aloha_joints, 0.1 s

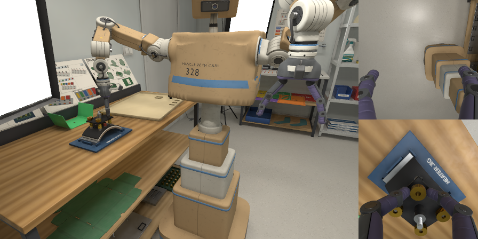R joints -22 115 6 127 -61 8 91, 260 -453 126, 0 0 -100, 72 70 0, 25, tips 0 -21 146, 0 20 146. L joints 143 35 -134 100 -74 38 -125, 389 332 284, 0 0 -100, 0 -100 0, 126, tips 0 75 146, 0 -74 147. Torso joints 504. Base. Camera 976 291 485, -83 -41 -38, -43 90 -2
[2.494, 0.612, -2.333, 1.751, -1.294, 0.662, -2.190, 1.00, 0.000, 0.075, 0.146, 0.000, -0.074, 0.147, -0.380, 2.016, 0.104, 2.220, -1.064, 0.132, 1.597, 0.20, 0.000, -0.021, 0.146, 0.000, 0.020, 0.146, 0.504, 0.000, 0.000, 0.000]

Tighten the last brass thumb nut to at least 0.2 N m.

[2.495, 0.613, -2.333, 1.752, -1.294, 0.662, -2.190, 1.00, 0.000, 0.075, 0.146, 0.000, -0.074, 0.147, -0.378, 2.036, 0.085, 2.219, -1.038, 0.139, 1.101, 0.19, 0.000, -0.021, 0.146, 0.000, 0.020, 0.146, 0.504, 0.000, 0.000, 0.000]
